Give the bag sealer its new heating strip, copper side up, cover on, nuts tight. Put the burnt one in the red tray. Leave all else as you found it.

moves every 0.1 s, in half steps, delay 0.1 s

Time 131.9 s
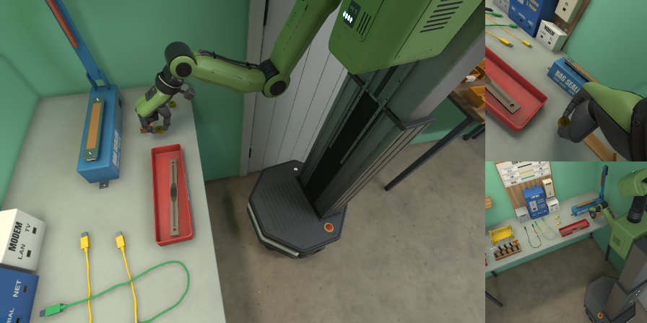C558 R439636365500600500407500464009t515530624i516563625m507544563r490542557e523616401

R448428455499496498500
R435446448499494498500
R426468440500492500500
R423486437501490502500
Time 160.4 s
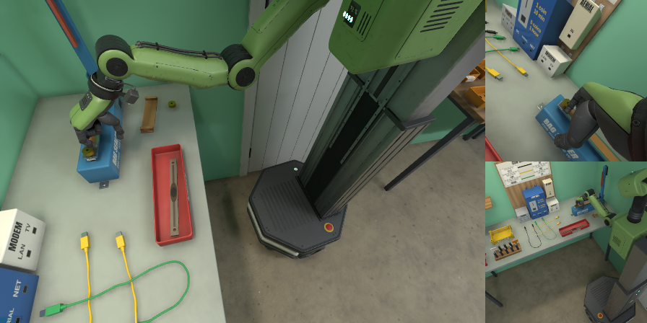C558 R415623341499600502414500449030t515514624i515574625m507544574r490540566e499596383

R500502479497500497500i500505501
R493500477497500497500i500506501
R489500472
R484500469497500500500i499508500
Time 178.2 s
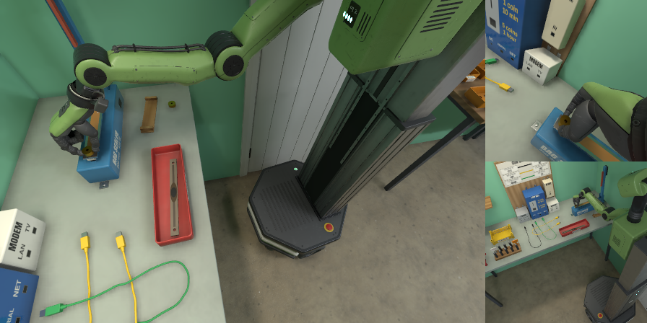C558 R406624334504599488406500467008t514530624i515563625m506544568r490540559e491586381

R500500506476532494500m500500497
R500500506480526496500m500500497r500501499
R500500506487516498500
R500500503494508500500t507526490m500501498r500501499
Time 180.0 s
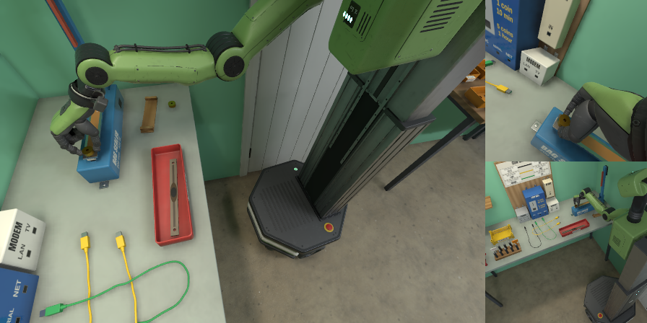C558 R406624335503600492407500463013t514528624i516567625m506545562r490542556e492587381

R503498492529450517500
R505500493527454519500t500497500i499500500m500499504r500499503
R505500496520462517500t501498500i499500500m500498507r500499505
R504500499515472514500i500501500m500499508r500499505
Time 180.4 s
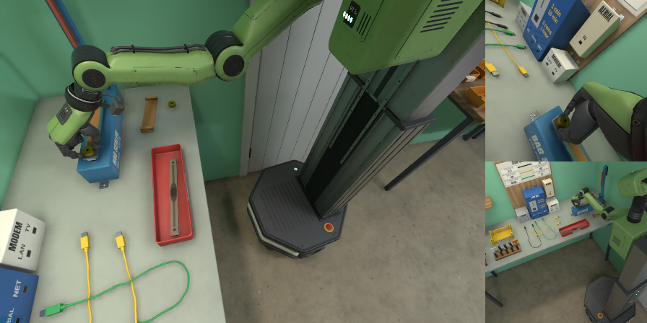C558 R406624334489599512426500433016t514525624i515569625m506544565r490542558e491585379

R504500499508486509500i500501500m500500506r500499506
R502500499503496503500m500500505r500499505
Rm500500502
Rm500500502r500500502
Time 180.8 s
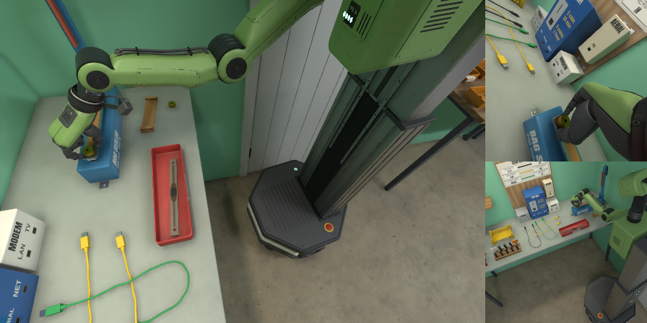C558 R406624334483597515433500426017t515524624i515570625m506543573r490540565e493587379

hold
R500498500500500500500
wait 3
Rt501505500i500495500
hold
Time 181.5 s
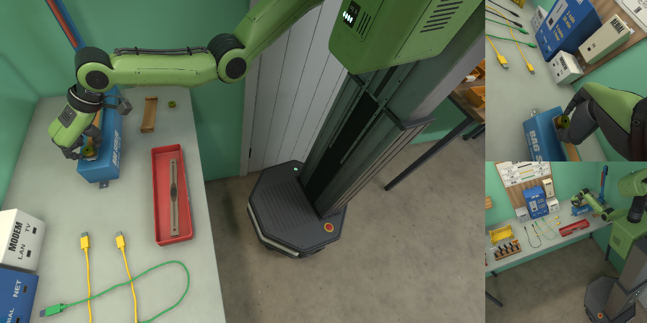C558 R406624334483597515433500426017t515524624i515570625m506543574r490540566e493587379

Rt500504500i500495500
Rt500504500i500495500
Rt500502499i500496499
Rt501509498i501490497m500500498r500500498
R500500500t501515496i502484495m500500497r500500497
Rt501514496i502486495m500500497
R500498500497506497500t501510497i502489497m500500497r500500497
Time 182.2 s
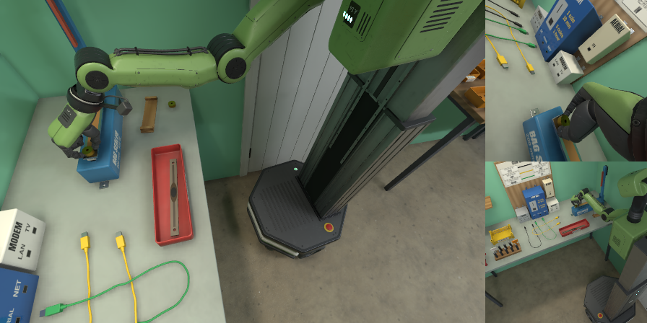C558 R406624334483597515433500426009t515529624i515564625m507543572r490540564e493587379

R498498501492516491500m500500497r500500497
R497498503485528486500m500500497
R497498503480538483500m500500497r500500497
R497498505474546483500t503513496i501488496m500500497
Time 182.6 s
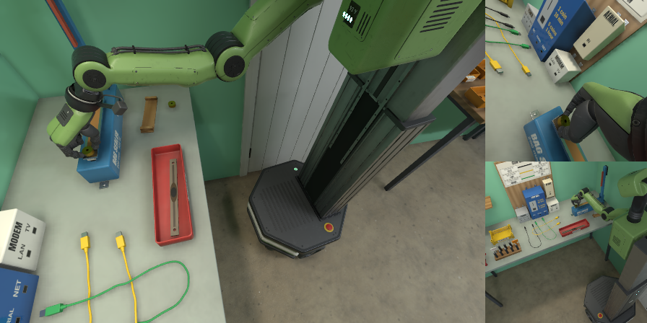C558 R406624334490599511425500434010t514529624i516564625m507543568r490540561e492585379

R495498507470550484500t505515496i501486496m500500497r500501497
R497498508468552485500t506516496i502485495m500500497
R499500508468550488500m500501498r500501498
R499500508471542491500m500501498r500501499
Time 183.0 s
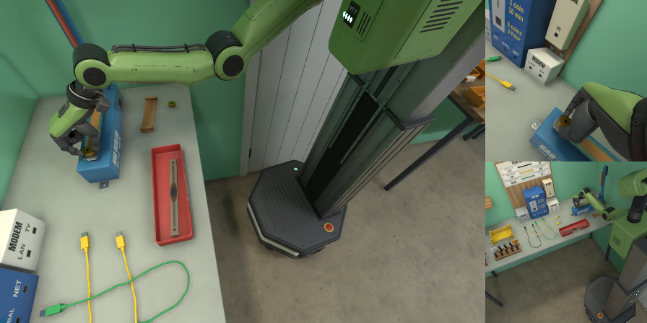C558 R406624334503599490407500464009t512529624i515564625m507543565r490541557e491587381

R501500507476534494500t507516495m500501499r500501499
R500500506485522498500
R500500506493510498500
Rt503514496r500501499
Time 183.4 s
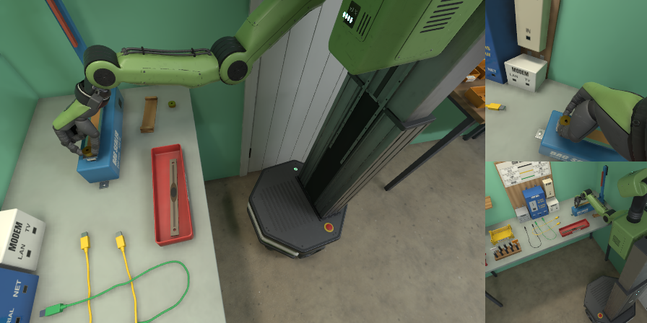C558 R406624334503596471401500488008t516531624i516564625m507545563r490542556e494591383

hold
hold
R498498504507490502500t501507498i500492498
R500498503517480504500t500501500i500499500r500499501
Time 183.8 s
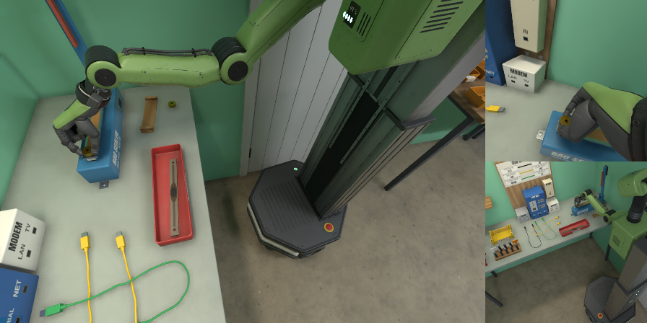C558 R406624334503596471401500489008t516531624i516564625m507545563r490543555e494591383

R500498500524470506500t500499500i500502500
R499498498528462507500t500498500i501503500
R500498497530454510500t499497500i500503500
R502500496532452512500i500502500
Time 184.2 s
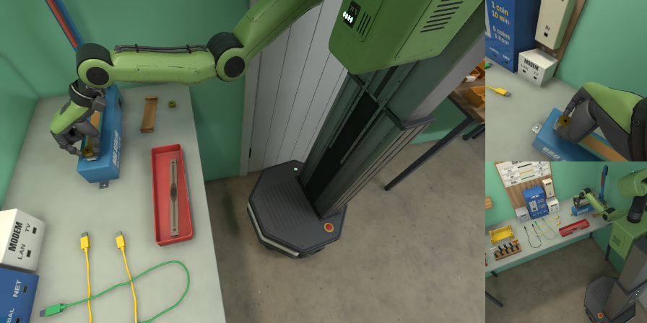C558 R406624334503599489406499466013t517528624i516567625m507545563r490542556e492588381

R503500495529454515500
R505500493524458516500t499498500m500499505r500499504
R505500493519466515500i499501500m500500506r500499505
R503500495513474512500t500498500m500500506r500499505
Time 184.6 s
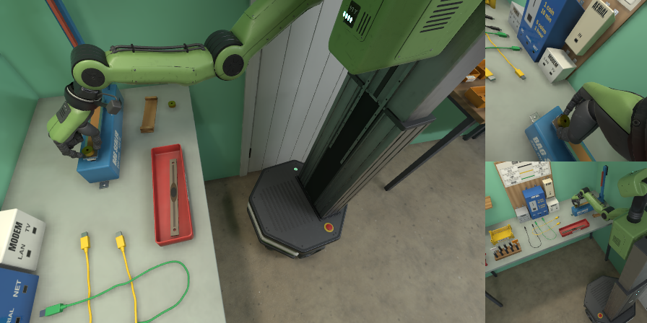C558 R406624334493599509422500437015t515526624i516568626m507544566r490542558e491585379

Ri499501500m499500506r500499505
R500500500503496500500t500499500m500499504r500499505
R500500503m500499503
R500500503500500500500m500500502
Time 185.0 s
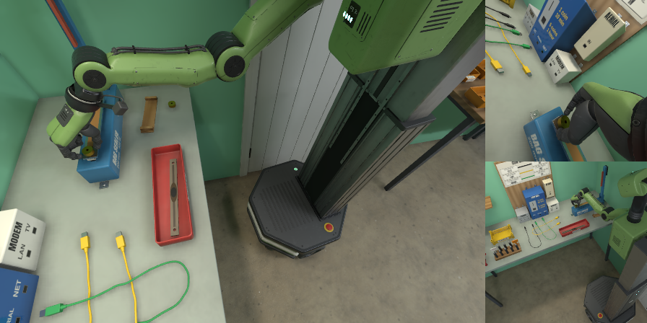C558 R406624334488598513428500430017t515524624i515570626m506543572r490540565e492586379

hold
Rt500503500i500495500
Rt500504500
Ri500494500
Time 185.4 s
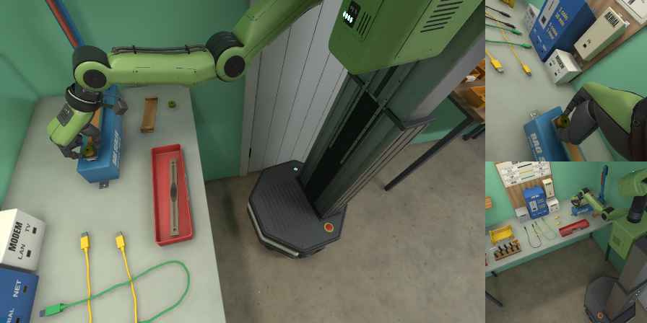C558 R406624334488598513428500431015t515526624i515567626m506543574r490540566e492586379

Rt499503501i500494500
Rt500503501i500499500
Rt499500500i500497499
Rt501510497i502487496m500500499r500500499
Rt502520493i504477492m500500497r500500497
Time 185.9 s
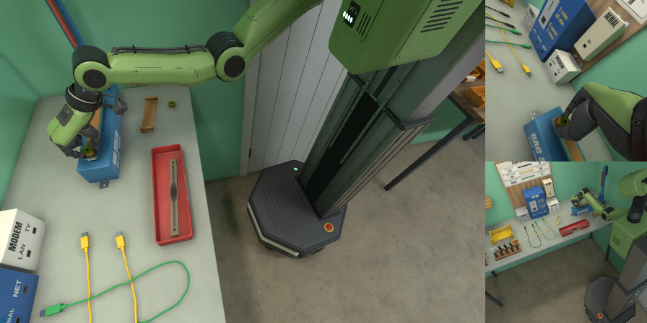C558 R406624334488598513428500431011t515528625i515565626m506544574r490540566e492586379

R500500500499502498500t503527489i505471487
R500498500496508495500i505472488m500500497r500500497
R500500500491516492500t502527490i504471488m500500497r500500497
R498498501485526489500m500500497
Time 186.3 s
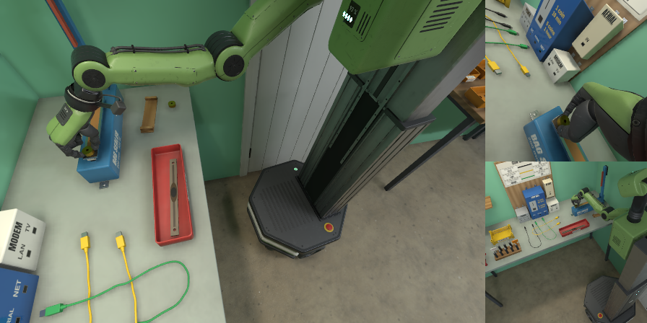C558 R406624334491599511425500434008t515530624i515562625m506544570r490540562e491585379

R498498504481532487500t504527490m500500497r500500497
R498498507480536486500
R498500507479534489500t507528490m500500497r500501497
R500500506482530492500
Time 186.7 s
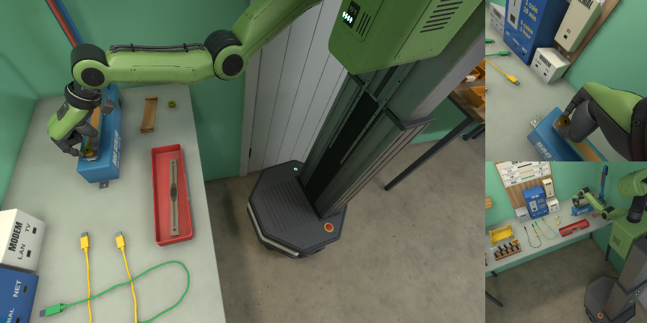C558 R406624334501600498411500454008t511530624i516562626m507544567r490540559e491585380

R500500506486522493500t510528490m500500497r500501498
R498500504493512495500
hold
Rt513527489m500501499r500501499
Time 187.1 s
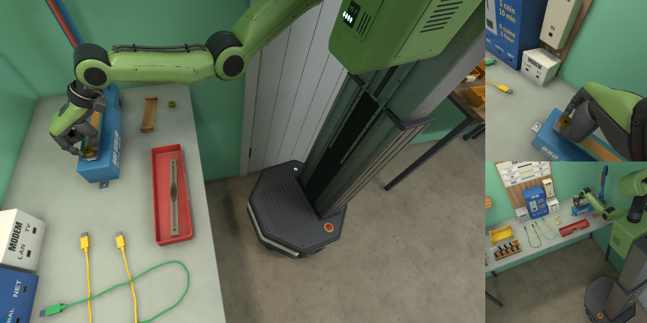C558 R406624334504599489406500466008t510530624i517562626m507544564r490541557e491586381

hold
Rt510521493i502479492
Rt502507499i500492498
Rt498500500i500501500m500499501r500499501
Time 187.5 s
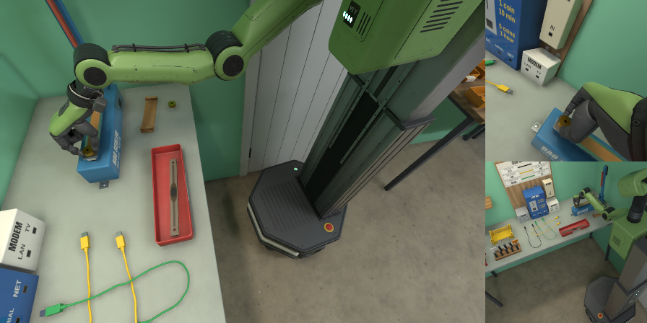C558 R405624334504599489406500465009t511530624i515562626m507545563r490542556e491586381

Rt499498500i501502500
Rt500497500i501503500
R500500503t500496500i500503500
Rt503493500i500509499m500500504r500499504
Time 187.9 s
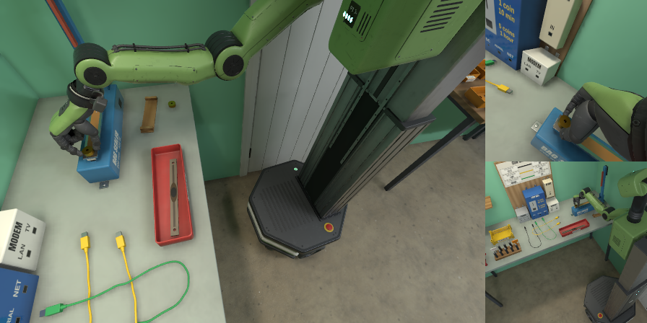C558 R406624334504599489406500466013t510527624i516566626m507544564r490541557e491586381

Rt504495500i499507499m500500506r500499505
Rt504497500i499504499m500500506r500499506
Ri499500500m500500506r500500505
R500498500t502500500r500500504
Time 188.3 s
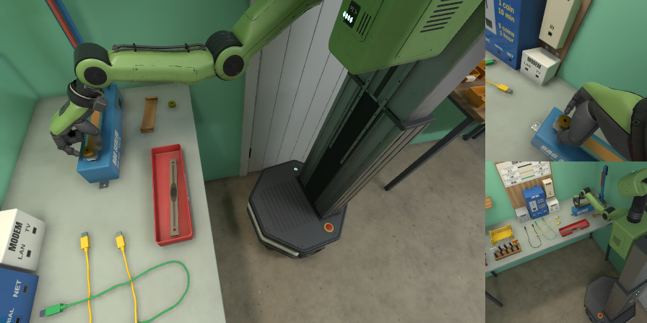C558 R406624335504599489406500466021t514522624i515573625m507544570r490540563e491587381

R500488500
R501478502m500500501
R505472512500502500500
R510474523
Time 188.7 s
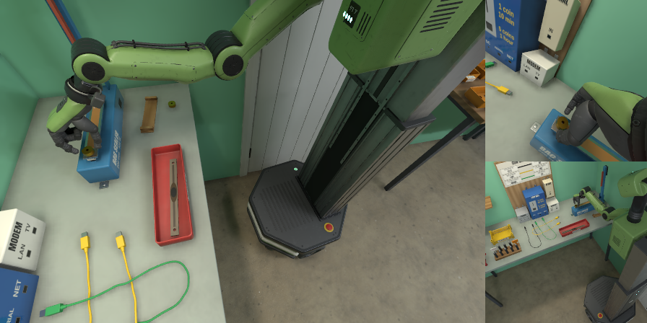C558 R406621335504599489406500466021t515521624i515572625m507543573r490540566e491586381

R510484539503504500500
R511496552504506502500
R514504565506508500500
R521506575507508499500
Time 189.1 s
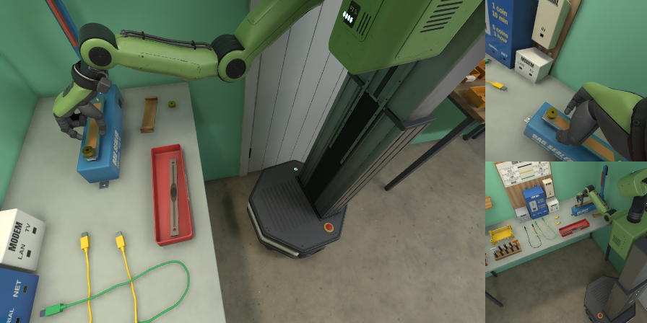C558 R408618344503600491405500469021t515521624i515572625m507543574r490540566e493591385

R529504584508508501500
R534502590510510502500
R541500592510510502500
R548500588513508502500
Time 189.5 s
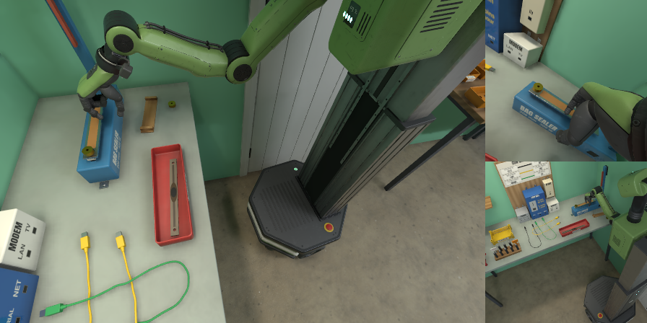C558 R414619363501600497403500476021t515521624i515572625m507543574r490540566e498600395

R554500586513506502500
R558502582514506501500
R563506578514506501500
R563514575513506502500
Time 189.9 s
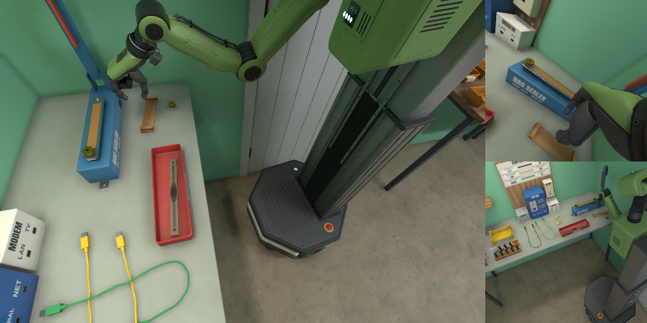C558 R426619381499600507402500481021t515521624i515572625m507543574r490540566e506608407

R557536567513504502500
R547556560511504501500
R534566548
R522566537506502500500
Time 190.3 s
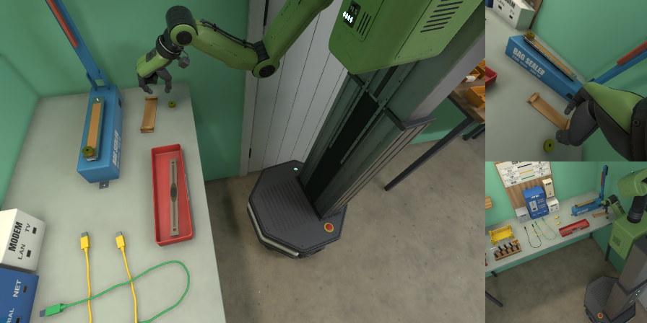C558 R438628396498599515401500484021t515521624i515572625m507543574r490540566e518615421

R517556528
R514546522
R509534513
R505524506500500500500
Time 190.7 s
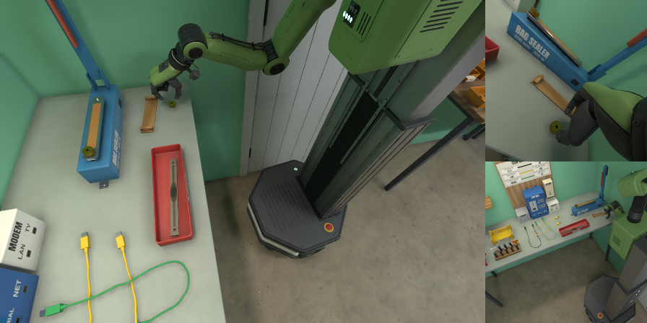C558 R442639401498599517401500485021t515521624i515572625m507543574r490540566e527617429

R501512502
hold
hold
R500508500
R500518500
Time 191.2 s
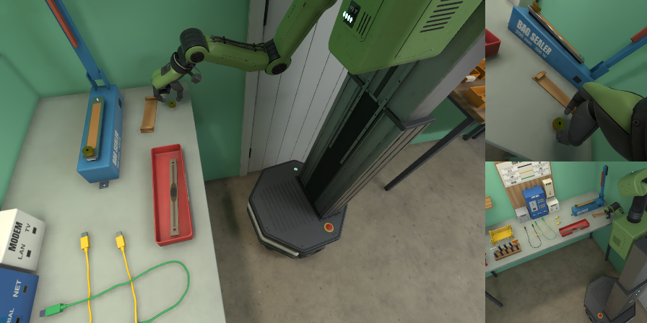C558 R442642402497599517401500485021t515521624i515572625m507543574r490540566e529617430

R502522499
R502520499500500500500
R502512499
R500504500500500500500
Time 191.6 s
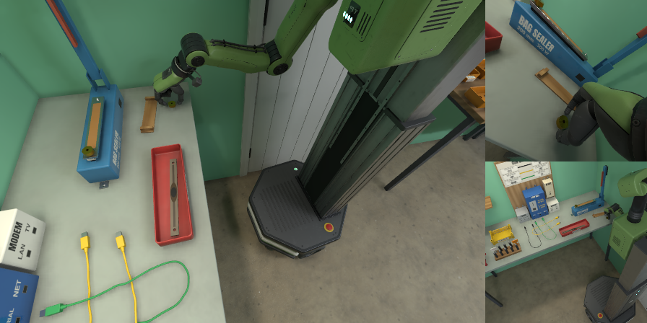C558 R442646402498599516401500485021t515521624i515572625m507543574r490540566e530618430

hold
hold
Rt500503500i500496500
Rt500504500i500495500
hold
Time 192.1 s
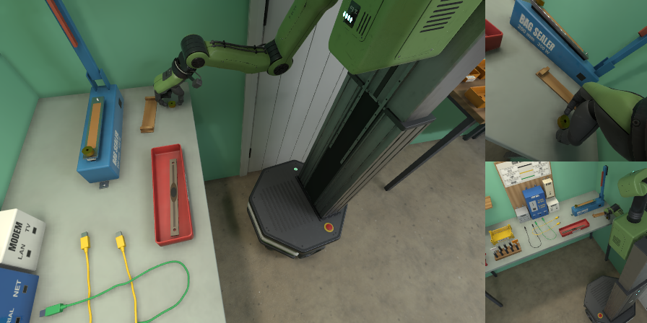C558 R442646402498599516401500485019t515523624i515570625m507543574r490540566e531618430

Rt500503500i500495500
Rt500503500i500495500
Ri500495500
Rt500503500i500495500
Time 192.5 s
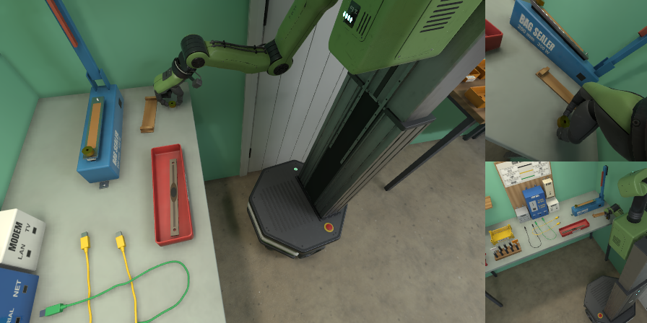C558 R442646402498599516401500485012t515527624i515565626m507543574r490540566e530618430

Rt500501500i500497499
Rt500507499i501493498m500500499r500500499
Rt501513497i502488496m500500497r500500497
Rt501515496i502488496
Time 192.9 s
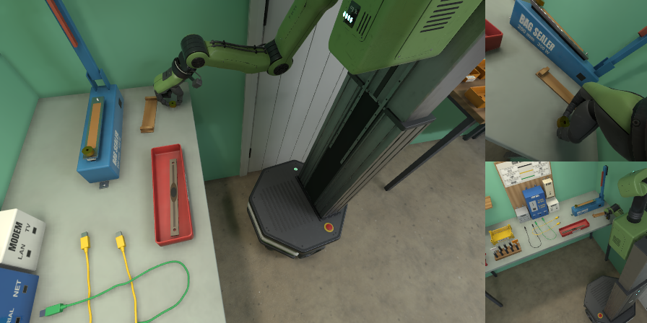C558 R442646402498599516401500485011t515527624i515563625m507543573r490540565e530618430

Rt502515496i502486496m500500497r500500497
Rm500500497r500500497
Rm500500497
Rm500500497r500500497
